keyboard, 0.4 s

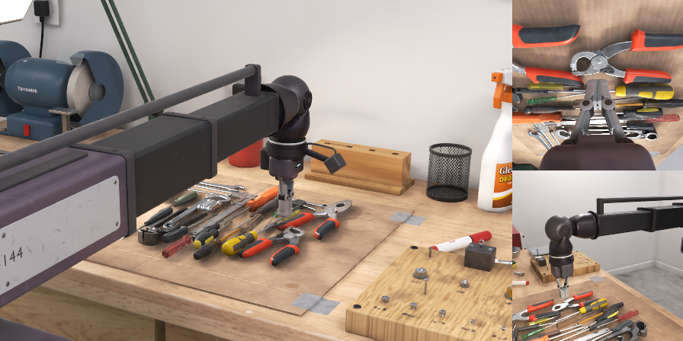R 55 505 1360, 0 100 0, -47 0 -88, 0. Camera 558, 0 30 95, 100 -1 0

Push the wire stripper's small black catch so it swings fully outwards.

> f11
